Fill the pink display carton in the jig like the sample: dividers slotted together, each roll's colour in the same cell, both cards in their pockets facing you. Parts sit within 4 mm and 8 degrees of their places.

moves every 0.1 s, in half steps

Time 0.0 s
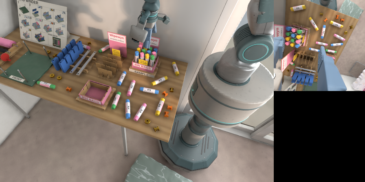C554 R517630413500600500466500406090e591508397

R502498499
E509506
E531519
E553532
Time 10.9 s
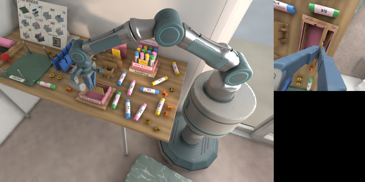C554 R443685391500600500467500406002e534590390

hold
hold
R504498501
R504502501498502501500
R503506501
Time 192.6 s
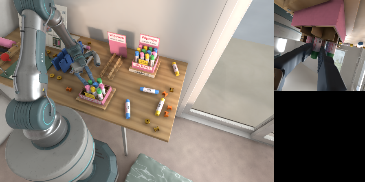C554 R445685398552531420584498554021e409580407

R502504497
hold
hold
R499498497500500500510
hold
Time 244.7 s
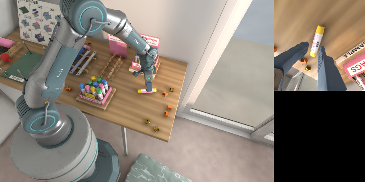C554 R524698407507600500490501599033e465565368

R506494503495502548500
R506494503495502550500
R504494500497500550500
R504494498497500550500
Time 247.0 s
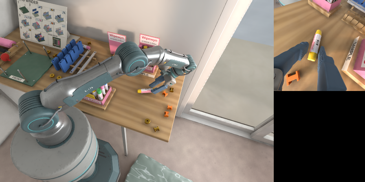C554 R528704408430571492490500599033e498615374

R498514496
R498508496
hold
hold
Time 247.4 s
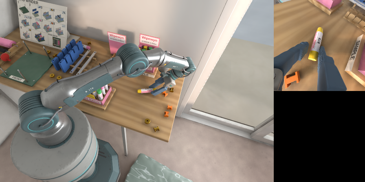C554 R528707407430571493490500599033e499617374

R496496500500500500486
hold
hold
hold
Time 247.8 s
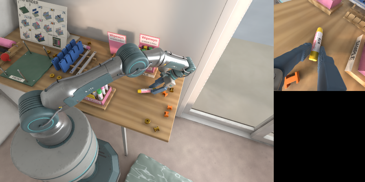C554 R528706407430571492490500599023e499617374

hold
hold
hold
hold
R498488498
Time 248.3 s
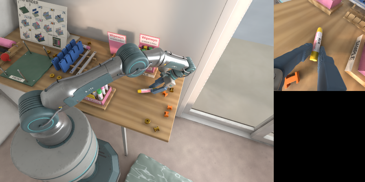C554 R528706407430571492490500599022e499617374

R496476498500500498500
R490456499498502496500
R480438500495504491500
R462420499491508483500
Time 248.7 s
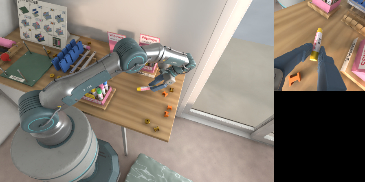C554 R527699407432573492491502600022e496608373

R446410498490514475500
R430406498485518470500
R420412497483520464500
R412420498481522459500
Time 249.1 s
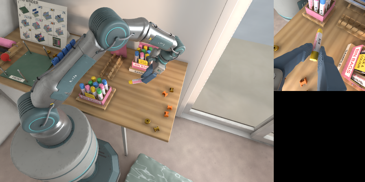C554 R513681407448585492505512599022e477577369

R409422498479524458500
R406426497478524457500
R408428496479524458500
R411432495482524460500
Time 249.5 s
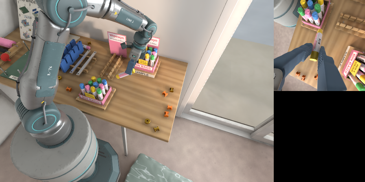C554 R494665407475596485528522593022e449554362

R416438496482524462500
R419450496481522464500
R421460496482520464500
R421472495483520466500
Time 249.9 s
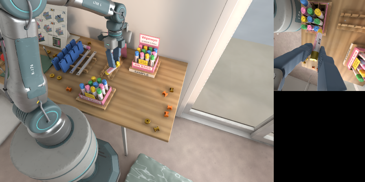C554 R477655406499597475549522584022e429546355

R422480495484522466500
R423486495482522466500
R422488494483522466500
R419490494482522464500
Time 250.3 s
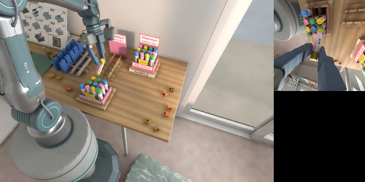C554 R460652405519590462566517573022e420544354

R415490493480522462500
R413494494480524462500
R414502494481524463500
R428522493485520470500
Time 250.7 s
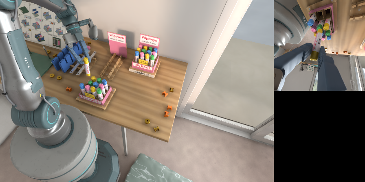C554 R442651404536576446580504559022e413546363

R448542494489516478500
R472562495494510488500
R491572496
R499560497
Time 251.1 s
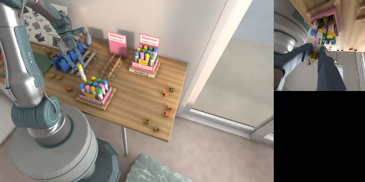C554 R435663404540568439584498554022e410552376

R502538497
R500518496
hold
hold
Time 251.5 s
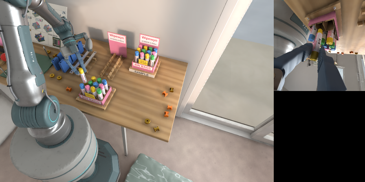C554 R435669404540569439585498553022e410554380

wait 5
R501498498
R502498497
hold
R502498497
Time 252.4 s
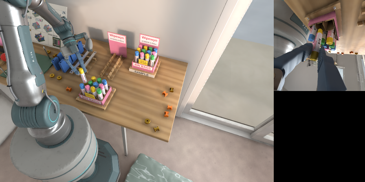C554 R435669404540569439585498553022e410554379

hold
hold
R501502494503500502500
R504504490506500501500
R505508489506500501500
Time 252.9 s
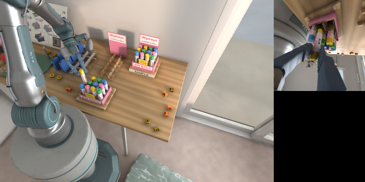C554 R435670403539571441585498553022e410553378

R502514492
R501520498500500500500
R500526500498500499500
R498532499497500498500
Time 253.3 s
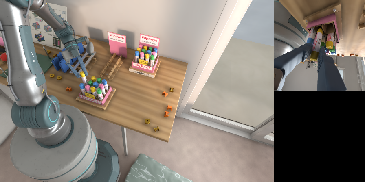C554 R435675402539570441585498553022e410555381

R498538499
R501540498
R502540497502500501500
R503534495505500503500
